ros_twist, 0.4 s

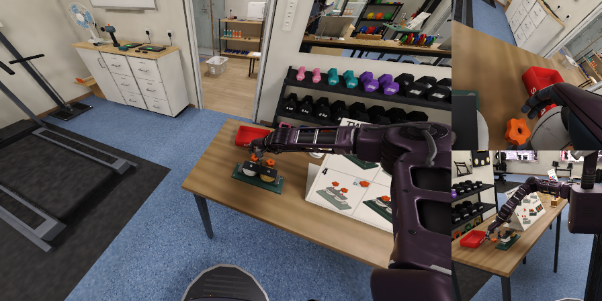R 574 -96 30, 1 1 -100, 90 44 1, 46, tips 13 10 105, 20 68 105, 5 68 106, -8 34 55, -18 32 50. Base. Camera 132 3 525, 68 5 -73, 7 -100 0

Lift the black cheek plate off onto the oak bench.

twist: {linear: {x: -0.002, y: 0.000, z: 0.114}, angular: {x: -0.17, y: -0.20, z: 0.36}}
gripper: {position: 0.036}
thumb: {thumb_x: -0.003, thumb_y: 0.012, thumb_z: 0.000}
index: {index_x: 0.001, index_y: -0.012, index_z: 0.000}
middle: {middle_x: 0.000, middle_y: -0.015, middle_z: 0.000}
ring: {ring_x: 0.000, ring_y: 0.000, ring_z: 0.000}
little: {little_x: 0.000, little_y: 0.000, little_z: 0.000}
cmd_vel: {linear: {x: 0.000, y: 0.000}, angular: {z: 0.000}}
